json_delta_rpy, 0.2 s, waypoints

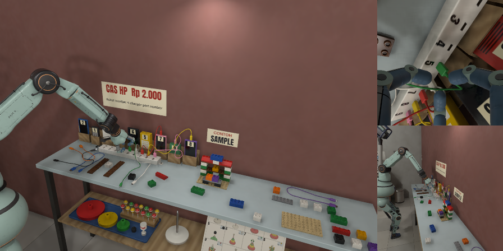R 510 -400 79, 56 -11 -82, 81 -15 57, 27, tips 0 -21 133, 19 11 133, -19 11 133. Base. Camera -825 -953 829, 91 13 -39, 15 -99 4

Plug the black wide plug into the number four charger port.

{"arm": {"position": {"x": -15.0, "y": 19.7, "z": 11.4}, "rotation": {"roll": -2.5, "pitch": 1.3, "yaw": 6.3}, "thumb": {"thumb_x": 0.0, "thumb_y": -0.1, "thumb_z": 0.0}, "index": {"index_x": 0.1, "index_y": -0.1, "index_z": -0.2}, "middle": {"middle_x": 0.2, "middle_y": -0.1, "middle_z": 0.0}}, "base": {"forward": 0.0, "left": -0.1, "turn_left": 0.0}}
